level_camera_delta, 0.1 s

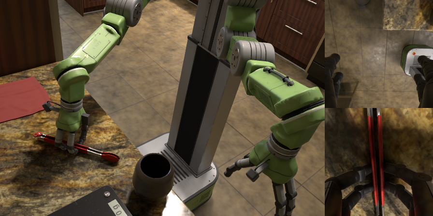R -188 758 645, -3 99 -13, 27 13 95, 13, tips 18 -15 143, 18 14 143, -18 15 142, -18 -14 143. L 290 588 409, 0 100 0, -61 0 79, 126, tips 18 74 147, 18 -74 147, -18 -74 147, -18 74 147. Camera 773, 8 66 75, 99 -12 0

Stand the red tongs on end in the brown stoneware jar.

R500494498499500500487t500523487i500466478m500469482r500531481 L500500499500500500500
